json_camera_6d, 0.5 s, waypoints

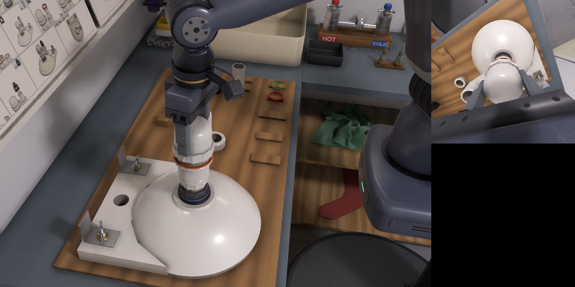R -40 -12 764, -2 76 65, -40 59 -70, 66. Base. Camera 1494, 2 -76 -65
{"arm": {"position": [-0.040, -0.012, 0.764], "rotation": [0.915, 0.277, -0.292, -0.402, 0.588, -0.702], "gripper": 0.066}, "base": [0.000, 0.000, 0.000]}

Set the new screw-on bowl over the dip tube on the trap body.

{"arm": {"position": [-0.040, -0.009, 0.766], "rotation": [0.870, 0.334, -0.361, -0.492, 0.558, -0.668], "gripper": 0.060}, "base": [0.000, 0.000, 0.000]}
